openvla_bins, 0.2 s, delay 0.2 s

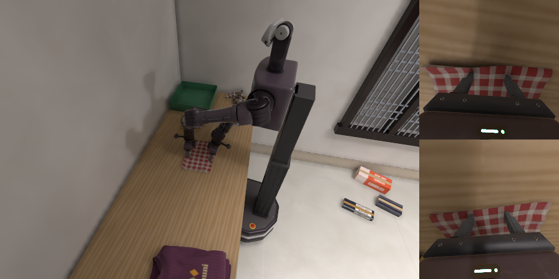R 10 109 1488, -22 66 71, -21 68 -70, 69. L -138 88 1508, -2 71 70, 21 -69 70, 70. Base. Camera 1145, 2 -71 -70

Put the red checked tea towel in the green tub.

128 130 129 128 128 128 157 128 129 129 128 128 128 163 128 128 128
